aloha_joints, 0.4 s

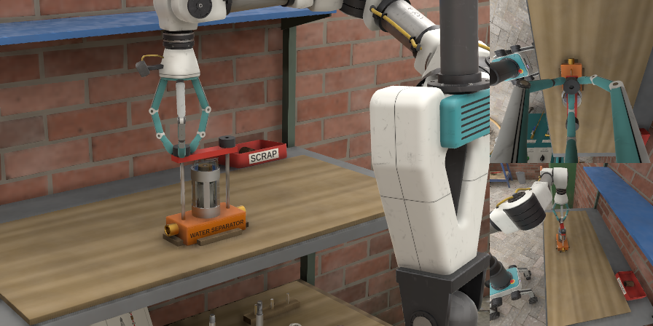R joints 121 25 -104 97 113 -86 112, 602 -49 202, 0 0 -100, 72 -70 0, 28, tips 0 -20 199, 17 11 199, -18 10 199. Torso joints 291. Base. Camera -491 1066 637, 61 -74 -29, -77 -64 -1
[2.109, 0.444, -1.808, 1.689, 1.967, -1.493, 1.950, 0.16, 0.000, -0.020, 0.199, 0.017, 0.011, 0.199, -0.018, 0.010, 0.199, 0.291, 0.000, 0.000, 0.000]

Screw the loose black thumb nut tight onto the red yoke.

[2.178, 0.419, -1.907, 1.682, 2.031, -1.425, 2.714, 0.07, 0.000, -0.014, 0.197, 0.009, 0.007, 0.197, -0.011, 0.007, 0.197, 0.291, 0.000, 0.000, 0.000]
